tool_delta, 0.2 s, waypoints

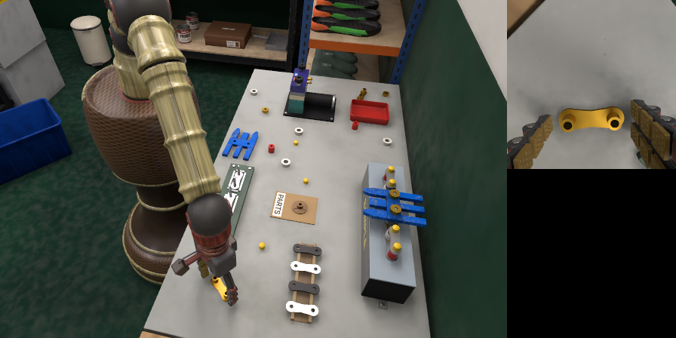R -83 796 388, 0 100 0, -61 0 79, 86. Base. Camera 1623, 0 72 70, 100 0 0

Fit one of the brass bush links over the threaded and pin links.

R499499500500500500460 B500500500
